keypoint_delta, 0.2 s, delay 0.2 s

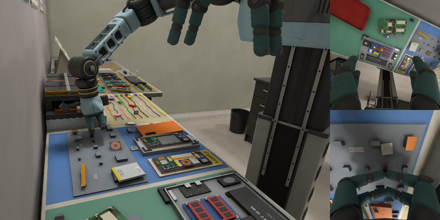R -198 339 709, 16 98 7, -41 0 91, 0, tips 19 -7 109, 19 8 110, -19 6 108, -19 -6 108. L 73 6 321, 0 100 0, -70 0 72, 112, tips 19 66 131, 19 -66 131, -19 -66 131, -19 66 131. Base. Camera 356, 2 32 95, 100 -7 0

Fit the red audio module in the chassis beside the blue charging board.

R536474506t500504497i500493495m500495497r500505497 L501500500499500500499500500 B500500500
